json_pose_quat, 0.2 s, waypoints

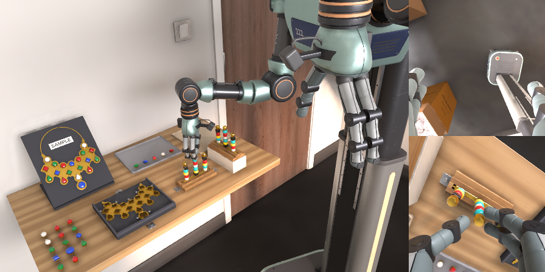R 419 -227 111, 0 -1 -100, 57 82 -1, 17, tips 0 -18 146, 12 17 146, -12 17 147. L 349 385 495, 0 0 -100, 0 -100 0, 126, tips 0 75 145, 12 -74 147, -12 -74 147. Base. Camera 630 745 739, -22 -84 -49, -95 29 -8
{"right": {"position": [0.419, -0.227, 0.111], "rotation": [0.000, 0.297, 0.955, -0.004], "gripper": 0.017, "thumb": [0.000, -0.018, 0.146], "index": [0.012, 0.017, 0.146], "middle": [-0.012, 0.017, 0.147]}, "left": {"position": [0.349, 0.385, 0.495], "rotation": [0.000, 1.000, 0.000, -0.001], "gripper": 0.126, "thumb": [0.000, 0.075, 0.145], "index": [0.012, -0.074, 0.147], "middle": [-0.012, -0.074, 0.147]}, "base": [0.000, 0.000, 0.000]}

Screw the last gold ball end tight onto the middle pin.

{"right": {"position": [0.420, -0.227, 0.111], "rotation": [-0.001, 0.058, 0.998, -0.003], "middle": [-0.012, 0.017, 0.146]}}
